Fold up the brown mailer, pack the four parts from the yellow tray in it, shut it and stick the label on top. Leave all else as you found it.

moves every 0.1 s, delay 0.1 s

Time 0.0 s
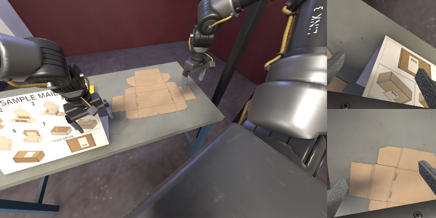C548 R538593374500600500420500440110e578490336 L432603319500600500420500440110e418497265 E463548

hold
E510502
E535507
E569515
E599521
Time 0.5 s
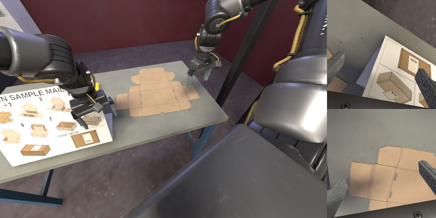C549 R548593371500600500416500446110e586490331 L439602323500600500416500446110e421497270 E467549

E615524
E610523
E586518
hold
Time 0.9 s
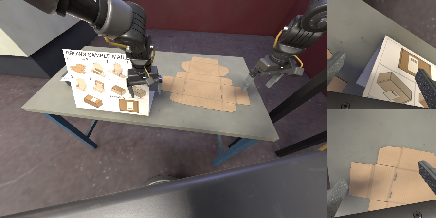C555 R607591337500600500401500488110e623487285 L487600342500600500401500488110e449495302 E493554

hold
hold
hold
hold
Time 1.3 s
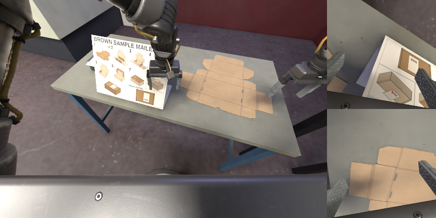C556 R619590323500600500400500500110e629487269 L502600343500600500400500500110e458494308 E500556

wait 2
R500499500 L500499500
R500495500e500495500 L500495500e500495500
R500488500e500488500 L500488500e500488500
R500480500e500480500 L500480500e500480500
R499474499e500476499 L499474499e499475499
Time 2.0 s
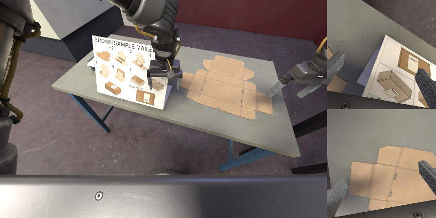C556 R620590323500600500400500500110e629487269 L502599343500600500400500500110e458494308 E500556

R499470499e499473498 L499471499e499473498
R499471499e499474498 L500471499e499473498
R500474500e499475499 L500474500e500476499
R500477500e500477500 L500476500e500477500
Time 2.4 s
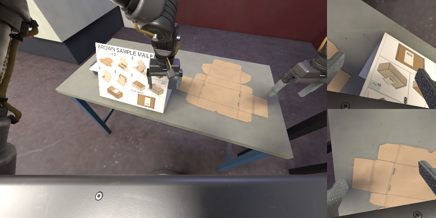C556 R619588323500600500400500500110e628486269 L502598343500600500400500500110e458493308 E500556

R500477500e500477500 L500478500e500477500
R500477500e500477500 L500478500e500477500
R500477500e500477501 L500478500e500478501
R500477500e500477501 L500477500e500477501
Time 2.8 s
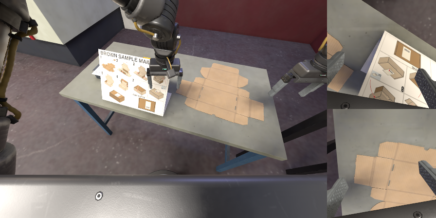C556 R619588323500600500400500500110e628486268 L502598343500600500400500500110e458493307 E500556

R500477500e500476501 L500476500e500476500
R500477500e500476500 L499476500e500476500
R500478500e501477501 L499478500e500477500
R499482500e502480502 L500483500e501480502
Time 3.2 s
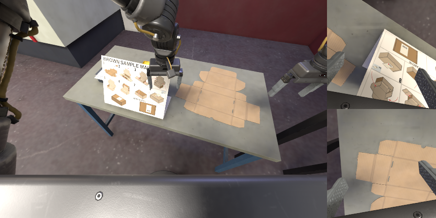C556 R620589323500600500400500500110e628486269 L502598343500600500400500500110e458493308 E500556

R499489500e502487502 L500490500e501487502
L500496500
hold
hold
